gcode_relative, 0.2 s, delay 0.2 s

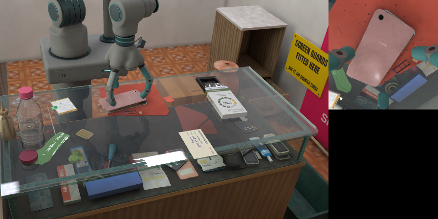R 465 111 54, 0 0 -100, 98 20 0, 105, tips 0 -62 179, 54 31 179, -54 31 178. Camera 1498 -181 734, -76 32 -57, 35 94 7

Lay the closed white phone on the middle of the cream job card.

G91 G1 X-1.4 Y-0.4 Z-10.7 A-0.4 B-0.3 C0.5 S104.1
